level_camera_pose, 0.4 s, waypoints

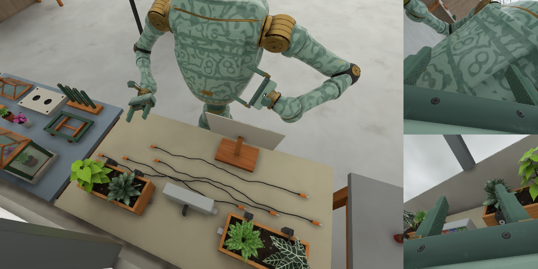R -306 629 499, -8 -9 -99, -96 29 5, 70. L 132 519 574, -77 -10 63, 53 -66 54, 110. Base. Camera 902, -4 84 54, 100 4 0
R423657375492491401404529505070 L533630393423490563553434554110 B500500500

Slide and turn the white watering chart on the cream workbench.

R417670380454507411418536545063 L526654394407504537520422559110
